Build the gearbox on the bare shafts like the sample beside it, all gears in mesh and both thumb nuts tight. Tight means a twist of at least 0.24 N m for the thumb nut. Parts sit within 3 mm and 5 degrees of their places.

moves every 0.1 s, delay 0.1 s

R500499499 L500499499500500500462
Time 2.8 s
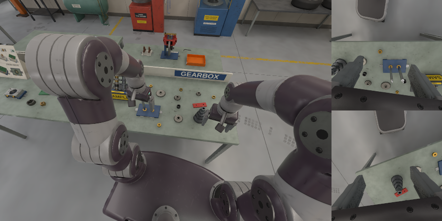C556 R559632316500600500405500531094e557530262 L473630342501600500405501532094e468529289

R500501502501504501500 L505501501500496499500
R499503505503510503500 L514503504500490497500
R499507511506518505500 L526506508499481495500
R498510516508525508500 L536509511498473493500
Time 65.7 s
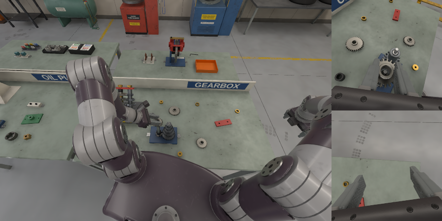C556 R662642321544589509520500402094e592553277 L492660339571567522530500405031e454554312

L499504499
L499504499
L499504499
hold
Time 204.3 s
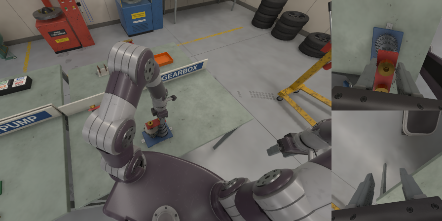C556 R626644288501600500401501510054e582538261 L494664343500600500551500414042e482545313

L499499499501465500500
hold
L500499499
hold
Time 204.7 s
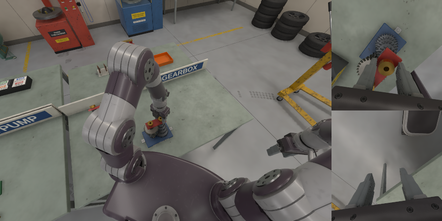C556 R626644288501600500401501510054e583538261 L494664343500600501582500442042e482545313

L499500500500504500460
L499500500500523500500
L500500499500544500500
L500500498500556500500
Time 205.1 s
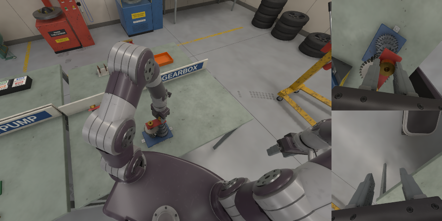C556 R626644288501600500401501510054e583538261 L494664343500600501568500426030e482545313

L500500498499558500500
L500500498500558500500
L500500498500558500500
L500500498499559500500
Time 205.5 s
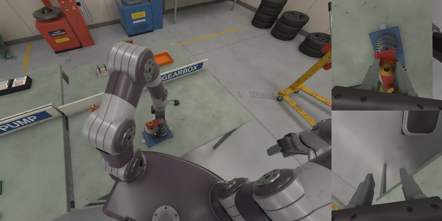C556 R626644288501600500401501510054e583538261 L494664343500600501492501400030e482545313

L500500498500559500500
L500500498500558500500
L500500498499558500500
L500500498500558500500
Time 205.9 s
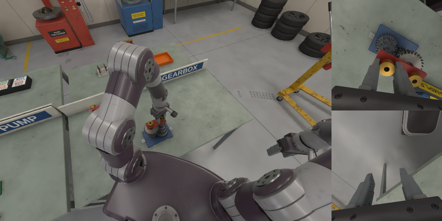C556 R626644288501600500401501510054e583538261 L494664343501600501421501438030e482546313

L500500497500558500500
L500500497500558500500
L500500497500559500500
L500500497500558500500
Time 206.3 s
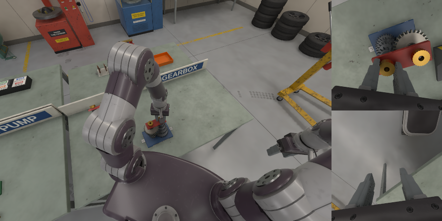C556 R626644288501600500401501510054e583538261 L494664343501600501401501517030e482546313

L500500497500558500500
L499500497500558500500
L499500498500558500500
L499500498500558501500
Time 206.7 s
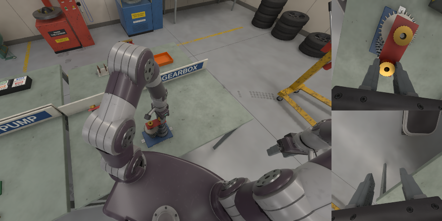C556 R626644288501600500401501510054e582538261 L494664343501600500446500584030e482546313

L499500498500558500500
L499500498500558500500
L499500498500558500500
L499500498500558500500
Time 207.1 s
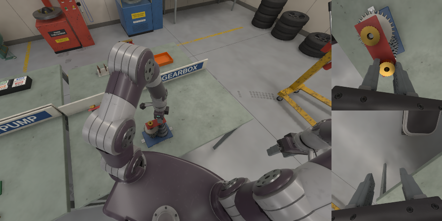C556 R626644288501600500401501510054e582538261 L494664343501600500525500597030e482546313

L499500498500558500500
L499500498500558500500
L499500498500558500500
L499500498500558500500
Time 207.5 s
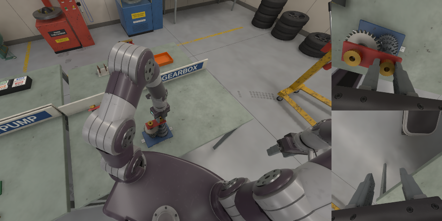C556 R626644288501600500401501510054e583538261 L494664343500600500589499546030e482546313

L499500498500554500500
L500499498500534500500
L500499498500513500500
hold
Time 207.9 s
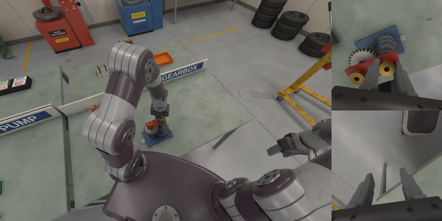C556 R626644288501600500401501510054e583538261 L494664343500600500599500487030e482546313

hold
L500499499500500500500
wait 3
L500499499500500500500
hold
hold
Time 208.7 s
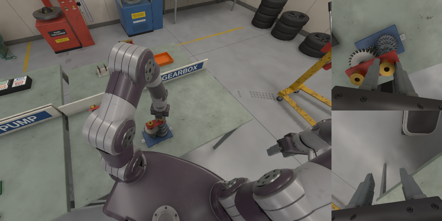C556 R626644288501600500401501510054e583538261 L494664343500600500599500485030e482546313

hold
L500499499500495500511
L500499499500476500500
L500499499500455500500
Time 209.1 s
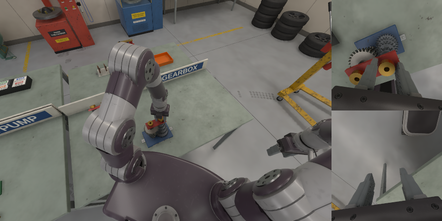C556 R626644288501600500401501510054e583538261 L494664343500600500600500491041e482546313

L499500499500444500500
L499500499500442500500
L499499499500442500500
L499499499500443500500
